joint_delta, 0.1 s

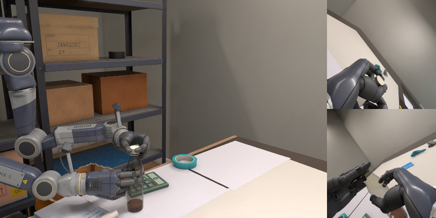R joints -57 46 16 22 -24 21 83, 476 390 114, -1 98 -21, 97 6 22, 39, tips 28 25 123, 24 80 126, 6 77 125, -10 43 56, -22 42 51. L joints 89 8 -39 88 92 -60 5, 486 385 197, 67 -74 -1, -74 -67 -1, 3, tips 16 -36 121, 17 -58 122, 6 -49 65, -10 -43 56, -22 -42 51. Torso joints 600. Camera 1083 -56 499, -71 67 -24, 68 73 0

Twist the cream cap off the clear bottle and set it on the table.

R500502506485502495493486t495548474i497467491m499472489r500500500l501500500 L503449506537469550507497t508453467i510543467m500503500r500501500l500500500
